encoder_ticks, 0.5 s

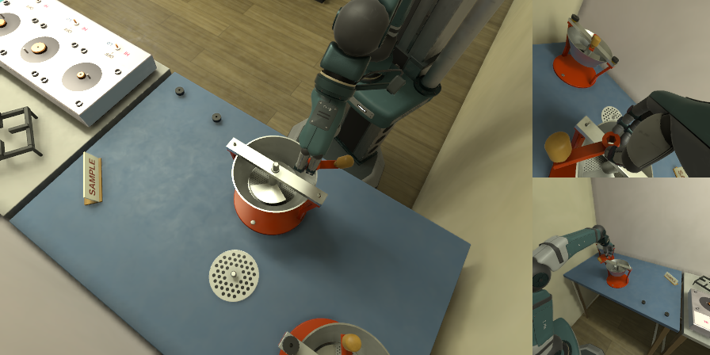R joints -27 11 81 52 1, 558 267 243, -1 0 -100, 90 44 -1, 16, tips 16 31 124, 21 64 125, 4 59 124. Torso joints 474. Camera 799 433 741, -26 -34 -90, -83 56 3
1745,2167,2969,2643,2054,16,16,31,124,21,64,125,4,59,124,474

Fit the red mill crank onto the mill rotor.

1821,2232,2887,2688,2105,1,17,50,117,20,51,121,4,53,122,474
